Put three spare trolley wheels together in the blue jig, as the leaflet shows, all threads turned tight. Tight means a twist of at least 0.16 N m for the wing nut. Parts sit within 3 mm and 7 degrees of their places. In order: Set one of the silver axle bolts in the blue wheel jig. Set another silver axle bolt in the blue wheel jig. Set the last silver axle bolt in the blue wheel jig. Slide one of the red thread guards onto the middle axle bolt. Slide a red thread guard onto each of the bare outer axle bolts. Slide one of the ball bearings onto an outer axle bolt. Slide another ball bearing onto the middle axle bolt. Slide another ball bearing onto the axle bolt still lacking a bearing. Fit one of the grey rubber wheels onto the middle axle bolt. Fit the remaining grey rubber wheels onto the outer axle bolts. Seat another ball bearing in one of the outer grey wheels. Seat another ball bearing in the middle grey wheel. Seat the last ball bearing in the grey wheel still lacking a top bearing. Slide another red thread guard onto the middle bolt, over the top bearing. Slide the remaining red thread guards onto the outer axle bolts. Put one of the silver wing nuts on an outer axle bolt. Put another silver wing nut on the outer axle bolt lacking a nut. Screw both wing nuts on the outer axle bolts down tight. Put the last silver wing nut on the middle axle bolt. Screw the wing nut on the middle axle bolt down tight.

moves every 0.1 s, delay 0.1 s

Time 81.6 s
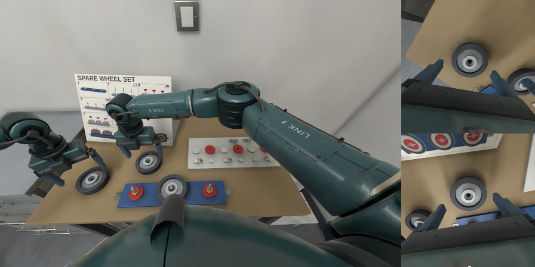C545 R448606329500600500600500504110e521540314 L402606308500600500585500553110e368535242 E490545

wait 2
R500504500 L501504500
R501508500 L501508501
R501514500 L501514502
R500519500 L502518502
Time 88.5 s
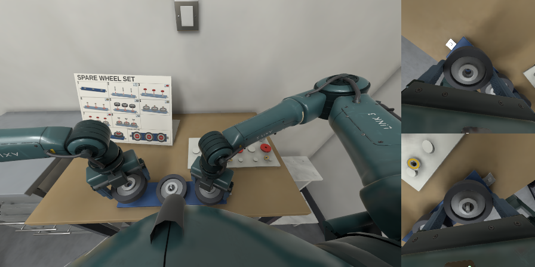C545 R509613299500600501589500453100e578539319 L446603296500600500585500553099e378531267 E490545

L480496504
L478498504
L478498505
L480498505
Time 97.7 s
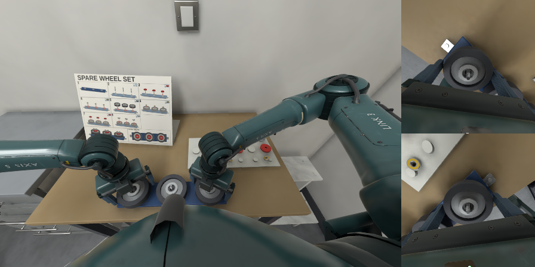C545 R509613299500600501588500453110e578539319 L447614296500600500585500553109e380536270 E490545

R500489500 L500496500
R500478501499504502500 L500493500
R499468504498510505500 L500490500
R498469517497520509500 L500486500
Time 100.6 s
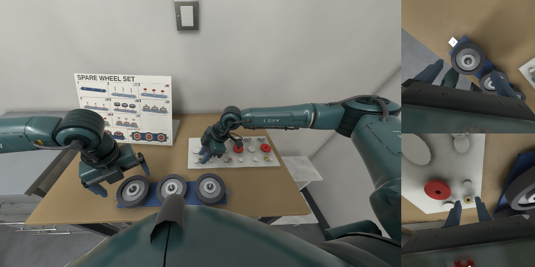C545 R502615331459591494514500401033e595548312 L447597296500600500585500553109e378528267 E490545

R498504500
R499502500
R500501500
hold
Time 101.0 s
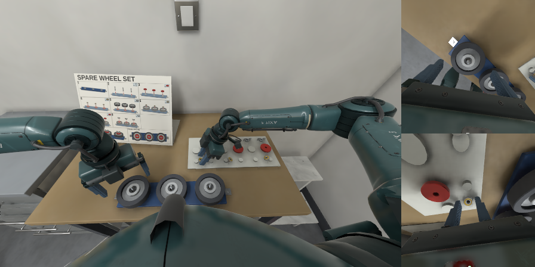C545 R502616330459591494514500401033e594549312 L447597296500600500585500553109e378528267 E490545

hold
R500500500
R500500500500500500468
hold
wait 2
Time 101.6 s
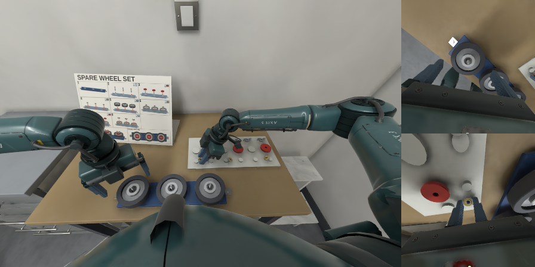C545 R502617330459591494514500401021e594549312 L447597296500600500585500553109e378528267 E490545

R500499500
R503493500
R507484501
R509471502501500498500
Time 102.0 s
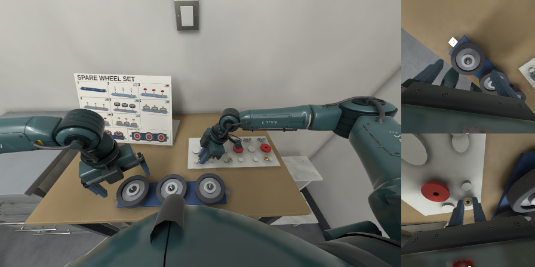C545 R502615330459591494514500401021e595548312 L447597296500600500585500553109e378528267 E490545

R510462499501500496500
R510461485501500490500e501472502
R510466470502500484500e492467505
R510479455502500480500 Le500498500
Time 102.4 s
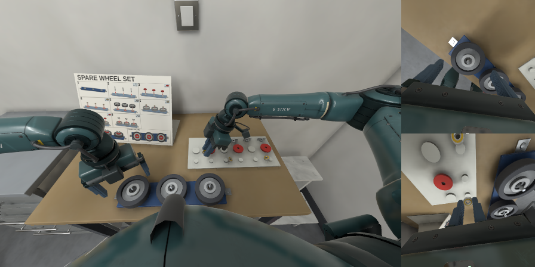C545 R506600328466594496513500401021e597540311 L447597296500600500585500553109e378528267 E490545

R511494446502500480500
R511503448502499483500
R509508457501500487500
R505511473501500493500
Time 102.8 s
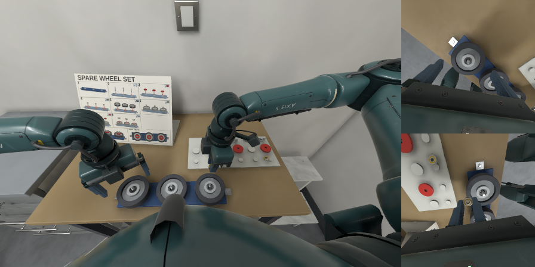C545 R511596307493600500514500401021e589530315 L447597296500600500585500553109e379528267 E490545

R502512486500500497500
R501508494
hold
hold
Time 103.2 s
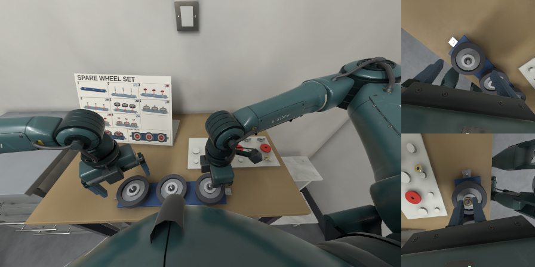C545 R512600299500600500513500401021e584531317 L447597296500600500585500553109e378528267 E490545

hold
hold
R495501499
R490503498
R490505499
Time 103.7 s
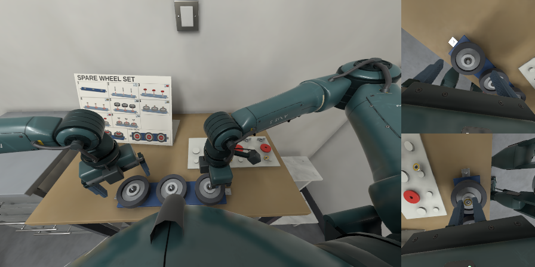C545 R511600299500600500513500401021e583531318 L447597296500600500585500553109e378528267 E490545

R494507500
R498509500
R499510500
R500510500
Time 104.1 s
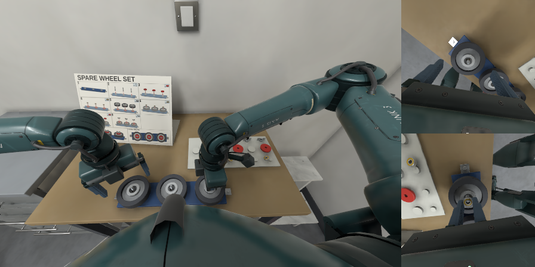C545 R509604299500600500513500401021e579533319 L447597296500600500585500553109e378528267 E490545

R500509500
R500507500
R500505500
R500503500
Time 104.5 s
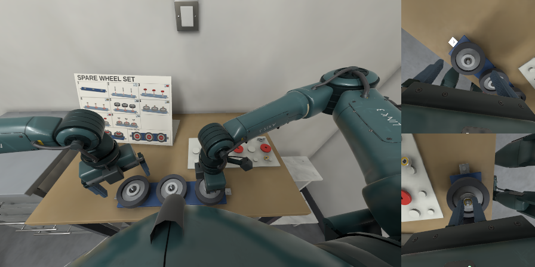C545 R509607299500600500513500401021e579535319 L447597296500600500585500553109e378528267 E490545

hold
hold
R500500500500500500511 L495500499
L488500499
L481500498
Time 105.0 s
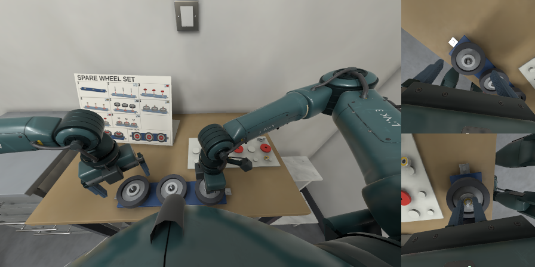C545 R509608299500600500513500401026e579536319 L446597295500600500585500553109e378528266 E490545

L475500497
R500499500 L467500496
R500497500 L461501495
R500491500 L457501494
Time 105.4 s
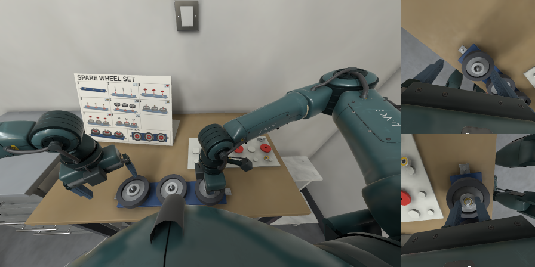C545 R509608299500600500513500401032e579536319 L435597294500600500585500553109e372530255 E490545

R502484502 L455500494
R511481512499500504500 L454500494
R521481525498499509500 L454500495
R531487536498498514500 L456499495
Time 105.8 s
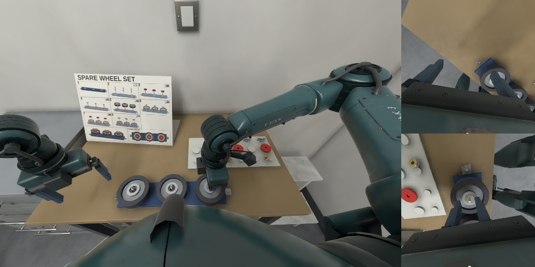C545 R511602301498600500513500401032e584533317 L416598292501600500585499553109e367535235 E490545

R536494543497498518500 L456500494
R539499546497498520500 L458500494
R538501545497498519500 L460500495499499500500
R533509539498498516500 L467500496
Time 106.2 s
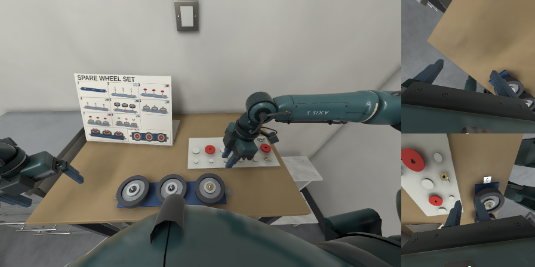C545 R526598319472596495516499401032e612537299 L396597290500600500585499553109e366538220 E490545

R527516532499498512500 L473500497
R515519517500499507500 L481500498
R505518506500500503500e501502499 L488500499
R500511501 L494500499
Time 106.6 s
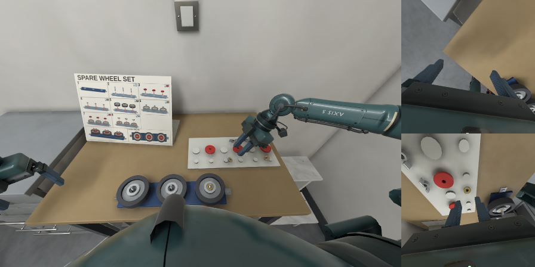C545 R537604332455589491518500402032e620542290 L384597289501600500584500554109e366539215 E490545

R499503500
L500500500
hold
hold
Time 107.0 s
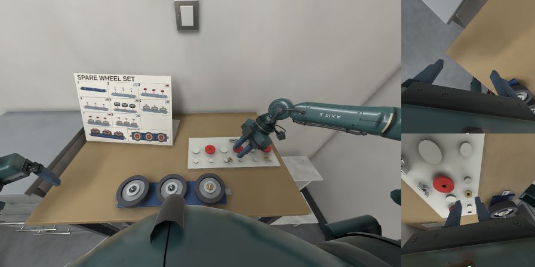C545 R537606332454588491518500402032e619541290 L382597289500600500584500554109e367539215 E490545

R497505499
R495512498
R492518497
R490520498
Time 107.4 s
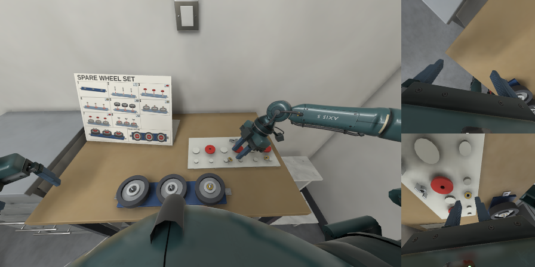C545 R536609331454589491518500402032e619542291 L383597289500600500584500554109e367539215 E490545

R491517498
R494512499
R497506499
hold
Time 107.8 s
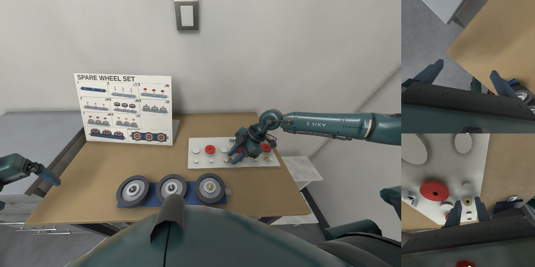C545 R533616331454589491518500402032e616545294 L383597289500600500584500554109e367539215 E490545

hold
hold
R500500500500499500468
hold
hold
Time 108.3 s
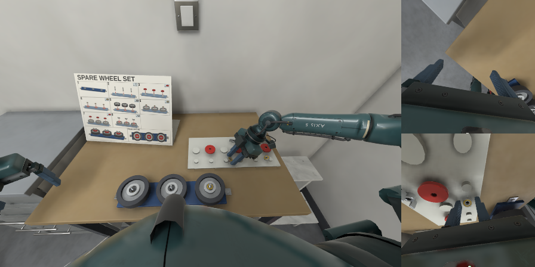C545 R533617330454589491519500402030e616545294 L383597289500600500584500554109e367539215 E490545

hold
hold
hold
R502495501
R506487502
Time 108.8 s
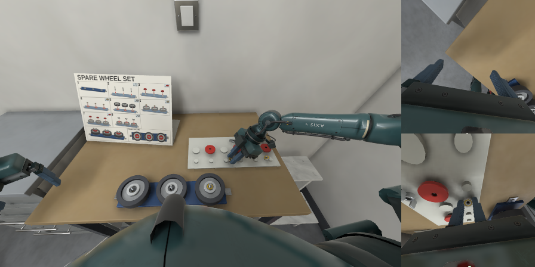C545 R533617330454589491519500402021e616545294 L383597289500600500584500554109e367539215 E490545

R510474502501500499500
R511461502501500498500
R499457496501500495500
R478462485501500492500
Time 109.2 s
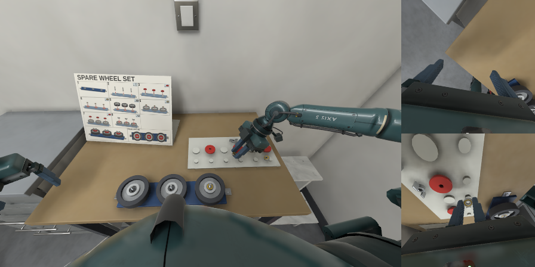C545 R536606331456589492519501402021e619541291 L383597289500600500584500554109e367539215 E490545

R460475476501500489500e474482530
R450490470502500487500
R447499468503500487500
R447501468502500487500
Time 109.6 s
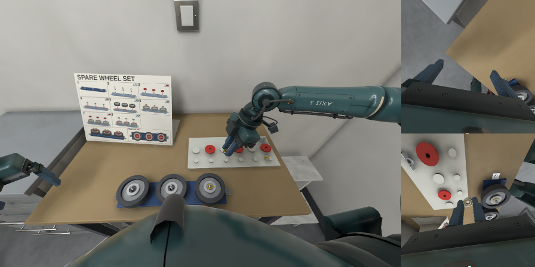C545 R521594322470595494519500402021e608534302 L383597289500600500584500554109e367539215 E490545

R446501468502500487500
R446501468502500487500e415483530
R448502469502500489500e417486519
R454505472502500492500
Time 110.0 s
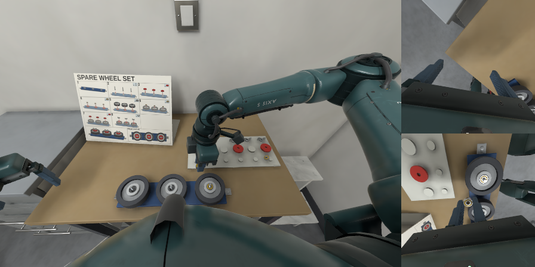C545 R497594308491600498519500402021e576528319 L383597289500600500584500554109e367539215 E490545

R465509479501500495500
R479512488
R490511494500500500500
R497505498500500500500
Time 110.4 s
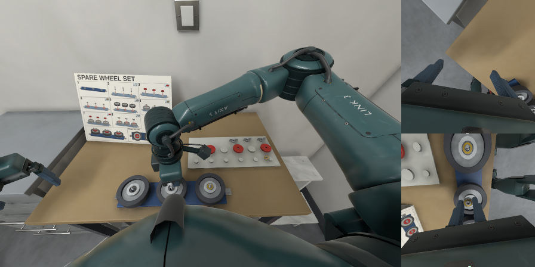C545 R482598299500600500519500402021e552527322 L383597289500600500584500554109e367539215 E490545

R500501500
hold
hold
hold
R495501499
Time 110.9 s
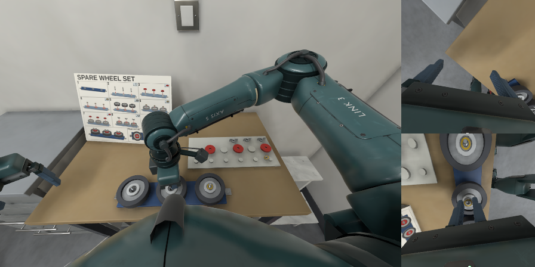C545 R481600299500600500519500402021e550528322 L383597289500600500584500554109e367539215 E490545

R490503498
R491506498
R496508499
R499509500
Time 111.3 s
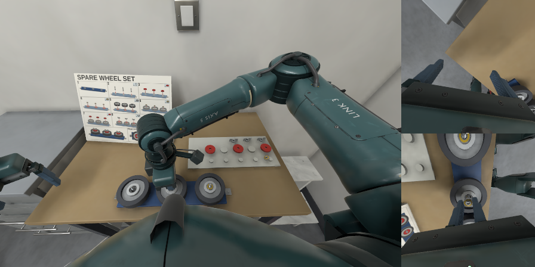C545 R478601298500600500519500402021e547529322 L383597289500600500584500554109e367539215 E490545

R500510500
R500509500
R500508500
R500507500
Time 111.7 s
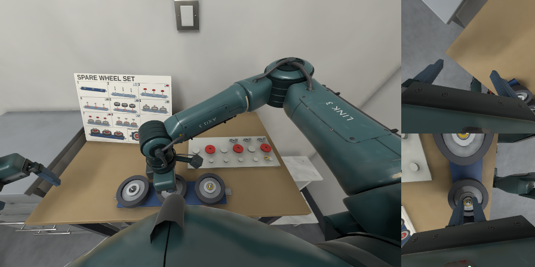C545 R478605298500600500519500402021e546532322 L383597289500600500584500554109e367539215 E490545

R500506500
hold
hold
hold
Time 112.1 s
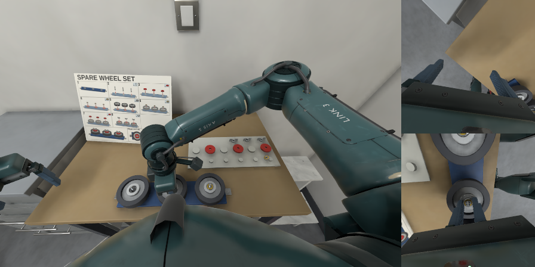C545 R478607298500600500519500402021e546533322 L383597289500600500584500554109e367539215 E490545

R500500500500500500510
hold
hold
hold
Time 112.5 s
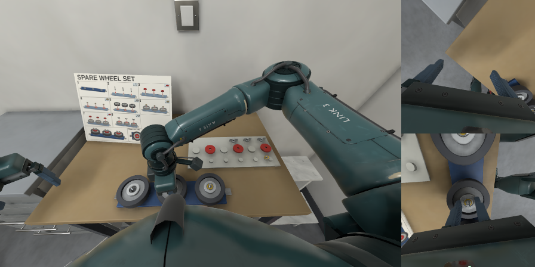C545 R478607298500600500519500402031e546533322 L383597289500600500584500554109e367539215 E490545

R500495500
R500486500
R510480504500501499500
R526479512499503496500
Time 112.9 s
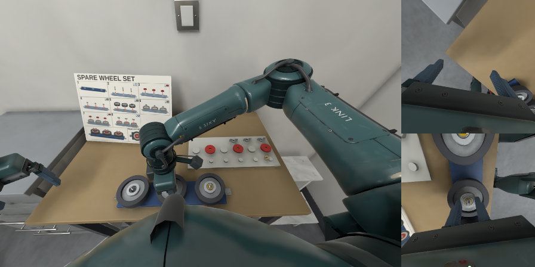C545 R478605298500600500519500402031e547531322 L383597289500600500584500554109e367539215 E490545

R543484519498506494500
R555493523498508492500
R561498526498509489500
R563500527498510487500e543494493
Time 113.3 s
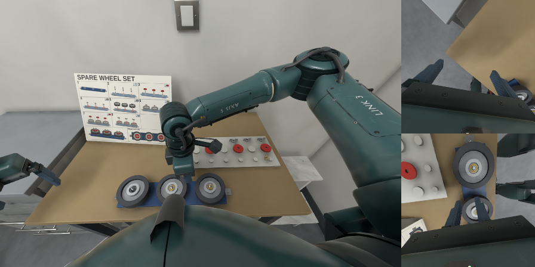C545 R495598305508600498511497401031e562527322 L383597289500600500584500554109e367539215 E490545

R563500527498512487500e541492490
R563500526499512486500
R563499527499511485500
R563499527500511485500
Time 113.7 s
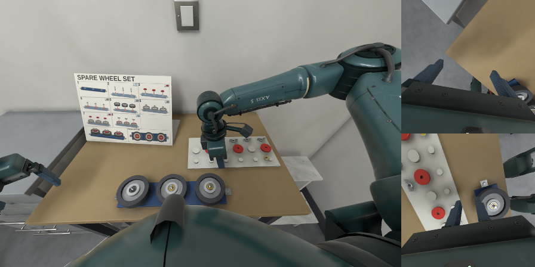C545 R523598317525596492493493400031e581525317 L383597289500600500584500554109e367539215 E490545

R563500527501511486500
R563500528501510487500
R558505526501508489500e520501489
R548514521501506491500e513504493
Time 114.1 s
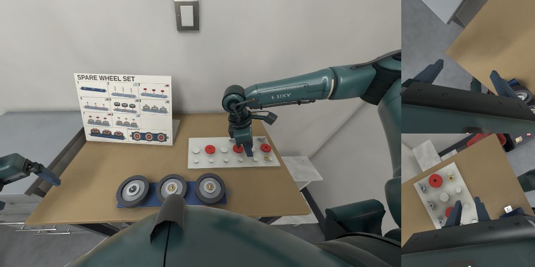C545 R550597328542590486475496403031e594525312 L383597289500600500584500554109e367539215 E490545

R532520515501503493500
R515522507501502496500
R503516502
R499507501
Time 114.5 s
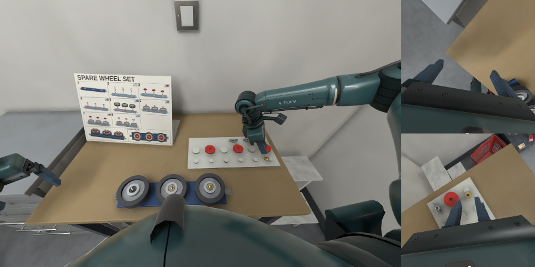C545 R565605334550585483469499405031e598528310 L383597289500600500584500554109e367539215 E490545

hold
R500500500
hold
hold
hold
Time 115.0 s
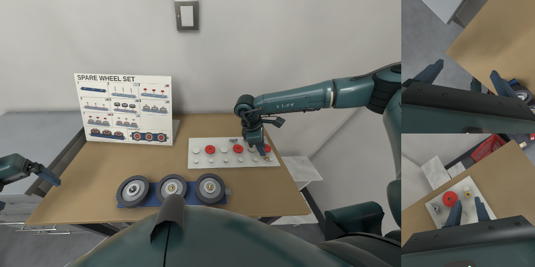C545 R565607334550585484469500405031e597529310 L383597289500600500584500554109e367539215 E490545

R503505499500499499500
R507510498
R511515497499499499500
R512518496
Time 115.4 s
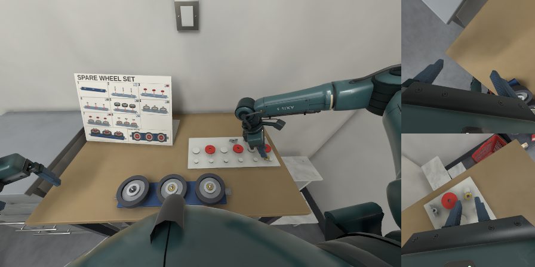C545 R567610334551585484470500405031e598530310 L383597289500600500584500554109e367539215 E490545

R510516497500499500500
R507511498
hold
R501502499
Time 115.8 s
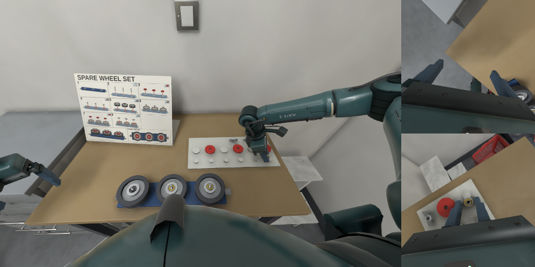C545 R571616333551584484471500404031e600533309 L383597289500600500584500554109e367539215 E490545

R500500500
R500500500
R500500500500500500469
hold
hold
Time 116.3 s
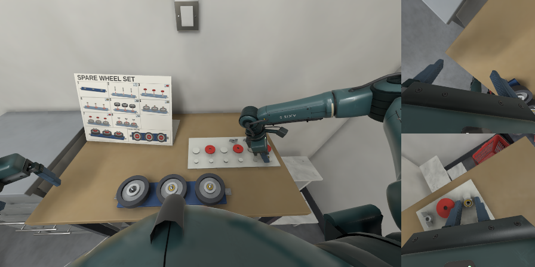C545 R571616333551584484471500404026e600533309 L383597289500600500584500554109e367539215 E490545

hold
R499498500
R495492502
R491484503
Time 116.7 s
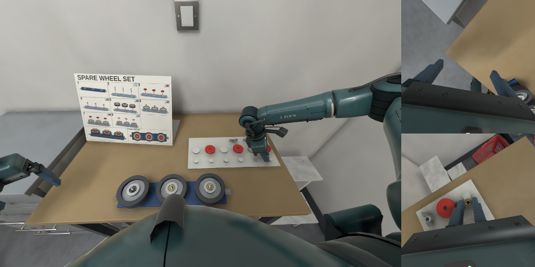C545 R571616332551584484471500404021e600533309 L383597289500600500584500554109e367539215 E490545

R489471504
R485461503500500501500e497479499
R475459496501500503500
R463465489502500505500
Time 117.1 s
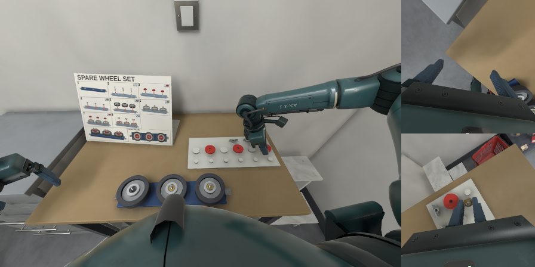C545 R566604334551585485471500404021e598527309 L383597289500600500584500554109e367539215 E490545

R451479484502500506500
R443494481501500507500
R440501479502500508500
R439502479502501509500e466497514
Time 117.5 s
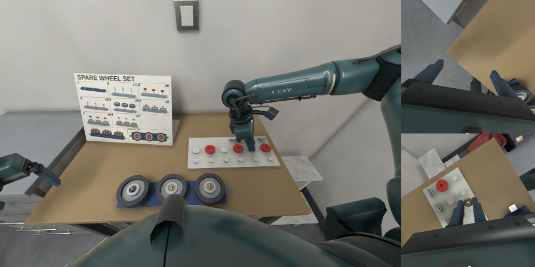C545 R545594328543589487471500404021e590523313 L383597289500600500584500554109e367539215 E490545

R439501479502501510500
R438501480503500510500
R438502480503500510500
R437502480502500510500
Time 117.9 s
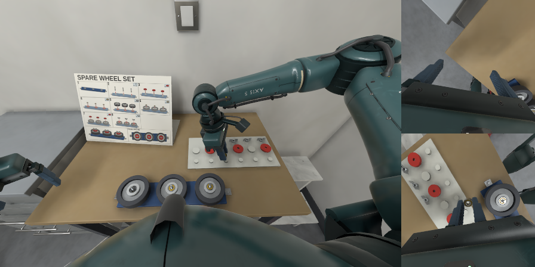C545 R518594319531595491471501404021e574522319 L383597289500600500584500554109e367539215 E490545

R438501480502500510500
R438501479503500510500
R438501480503501510500e453500498
R438501480502500509500e453501495
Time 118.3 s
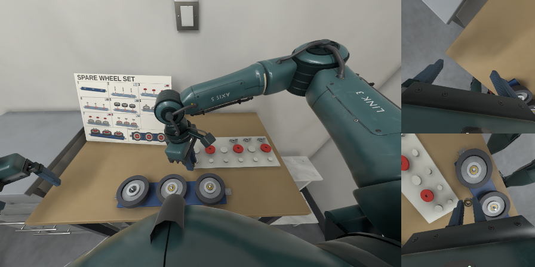C545 R491595310517598495471500404021e554524321 L383597289500600500584500554109e367539215 E490545

R438500480502500508500
R439501480502500508500
R446504483502500507500
R455507486502500505500
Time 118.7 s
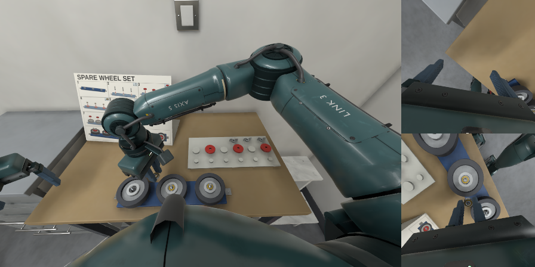C545 R464595301505600498471500404021e533525318 L383597289500600500584500554109e367539215 E490545

R470511491
R485513496
R495508500500500501500
hold
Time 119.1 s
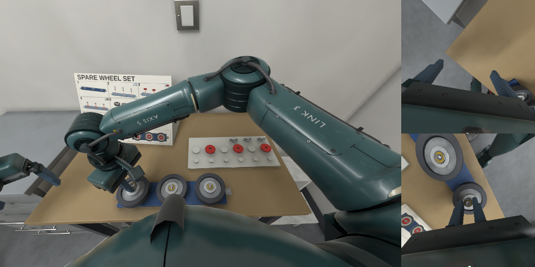C545 R450599296501600500471500404021e521529313 L383597289500600500584500554109e367539215 E490545

hold
hold
hold
R496502502
R491504503
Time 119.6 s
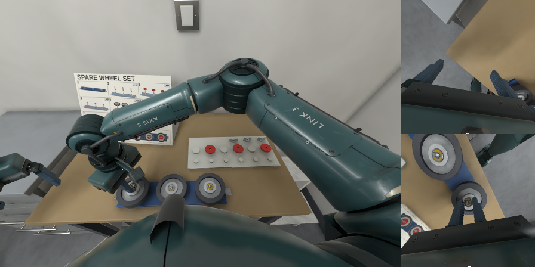C545 R450600296500600500471500404021e521529314 L383597289500600500584500554109e367539215 E490545

R492506502
R496508501
R499509501
R500509500
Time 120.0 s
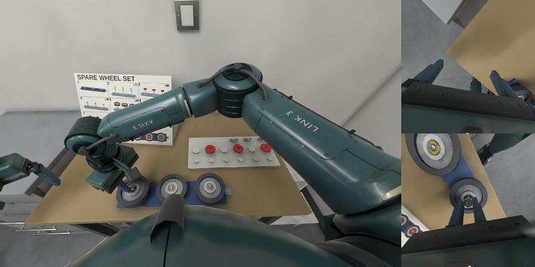C545 R447602297501600500471500404021e518531312 L383597289500600500584500554109e367539215 E490545

R500509500
R500508500
R500507500
R500505500
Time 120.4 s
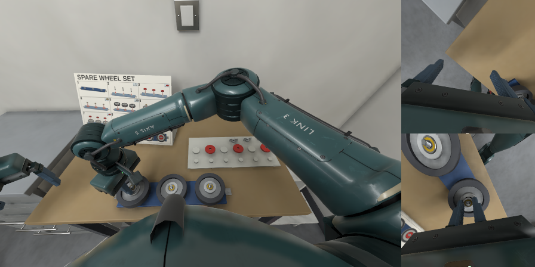C545 R447606297501600500471500404021e518534312 L383597289500600500584500554109e367539215 E490545

R500503500
hold
R500501500
hold
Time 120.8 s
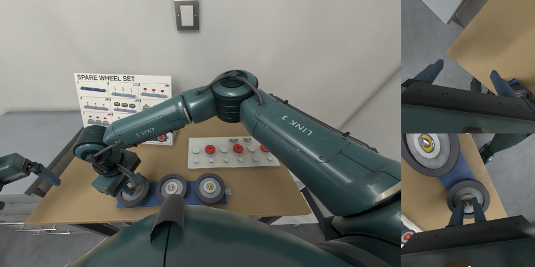C545 R447607297500600500471500404021e518534312 L383597289500600500584500554109e367539215 E490545

R500501500500500500535
hold
hold
hold
hold
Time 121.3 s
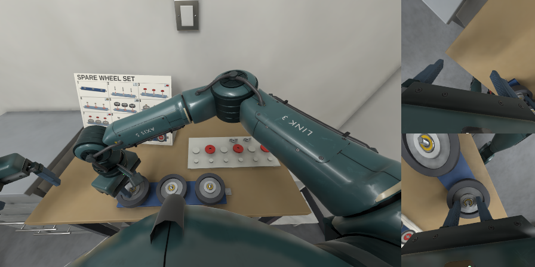C545 R447607297500600500471500404042e518534312 L383597289500600500584500554109e367539215 E490545

hold
hold
hold
hold
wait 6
